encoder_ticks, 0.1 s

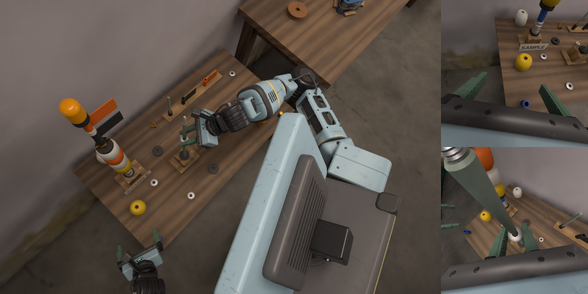R joints 111 51 -67 123 62 -67 -144, 563 -139 870, 57 41 -71, 59 -81 0, 29. L joints 99 66 -83 126 44 -44 -140, 530 213 725, 58 -39 -71, -56 -83 0, 110. Torso joints 258. Base. Camera 406 117 1698, 4 -33 -94, -87 -48 13
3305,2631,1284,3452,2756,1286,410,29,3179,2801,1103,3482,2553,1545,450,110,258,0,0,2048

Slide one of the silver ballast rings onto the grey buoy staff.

3231,2636,1252,3451,2669,1343,418,20,3179,2801,1103,3482,2552,1545,450,110,258,0,0,2048
